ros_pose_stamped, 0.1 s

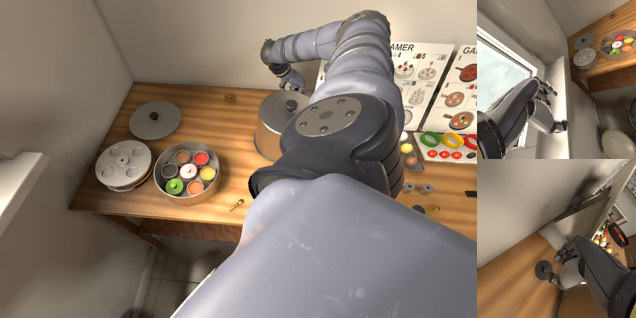R 301 -737 927, 0 0 -100, -71 -70 0, 17, tips 15 24 124, 15 69 125, 6 44 74, -10 41 66, -21 39 60. L 420 261 1255, 0 0 -100, -77 63 0, 40, tips 15 -9 124, 15 -84 126, 6 -44 74, -10 -40 66, -21 -39 59. Base. Head -56 58. Camera 89 -57 1528, 30 -44 -85, -83 -56 0
right_pose: {position: {x: 0.3014, y: -0.7372, z: 0.9272}, orientation: {x: -0.922, y: 0.388, z: 0.000, w: 0.002}}
right_gripper: {position: 0.0169}
right_thumb: {thumb_x: 0.0146, thumb_y: 0.0245, thumb_z: 0.1240}
right_index: {index_x: 0.0151, index_y: 0.0691, index_z: 0.1252}
right_middle: {middle_x: 0.0064, middle_y: 0.0436, middle_z: 0.0742}
right_ring: {ring_x: -0.0098, ring_y: 0.0406, ring_z: 0.0663}
right_little: {little_x: -0.0212, little_y: 0.0389, little_z: 0.0598}
left_pose: {position: {x: 0.4201, y: 0.2607, z: 1.2554}, orientation: {x: -0.427, y: 0.904, z: 0.002, w: 0.001}}
left_gripper: {position: 0.0396}
left_thumb: {thumb_x: 0.0153, thumb_y: -0.0093, thumb_z: 0.1243}
left_index: {index_x: 0.0154, index_y: -0.0843, index_z: 0.1255}
left_middle: {middle_x: 0.0062, middle_y: -0.0435, middle_z: 0.0742}
left_ring: {ring_x: -0.0098, ring_y: -0.0402, ring_z: 0.0658}
left_little: {little_x: -0.0213, little_y: -0.0394, little_z: 0.0593}
base: {forward: 0.0000, left: 0.0000, turn_left: 0.000}
head: {pan: -0.976, tilt: 1.013}

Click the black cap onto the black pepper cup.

right_pose: {position: {x: 0.3009, y: -0.7365, z: 0.9210}, orientation: {x: -0.922, y: 0.387, z: 0.000, w: 0.002}}
right_gripper: {position: 0.0168}
right_thumb: {thumb_x: 0.0145, thumb_y: 0.0251, thumb_z: 0.1240}
right_index: {index_x: 0.0149, index_y: 0.0687, index_z: 0.1252}
right_middle: {middle_x: 0.0063, middle_y: 0.0438, middle_z: 0.0743}
right_ring: {ring_x: -0.0098, ring_y: 0.0407, ring_z: 0.0664}
right_little: {little_x: -0.0210, little_y: 0.0388, little_z: 0.0597}
left_pose: {position: {x: 0.4202, y: 0.2608, z: 1.2552}, orientation: {x: -0.427, y: 0.904, z: 0.002, w: 0.000}}
left_thumb: {thumb_x: 0.0153, thumb_y: -0.0095, thumb_z: 0.1243}
left_index: {index_x: 0.0154, index_y: -0.0838, index_z: 0.1255}
left_middle: {middle_x: 0.0062, middle_y: -0.0435, middle_z: 0.0743}
left_ring: {ring_x: -0.0099, ring_y: -0.0401, ring_z: 0.0654}
left_little: {little_x: -0.0211, little_y: -0.0394, little_z: 0.0593}
